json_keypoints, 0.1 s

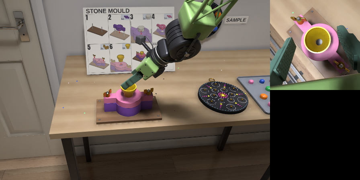R 755 78 147, 56 33 -76, 51 -86 0, 76. Base. Camera 216 464 605, 63 -48 -60, -59 -81 3
{"arm": {"points": [687.6, 37.7, 237.6, 730.5, 119.0, 146.8, 779.7, 36.3, 146.8]}, "base": [0.0, 0.0, 0.000]}

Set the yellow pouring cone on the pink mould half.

{"arm": {"points": [673.6, 30.0, 272.3, 716.4, 111.4, 181.4, 765.5, 28.7, 181.4]}, "base": [0.1, 0.1, 0.000]}
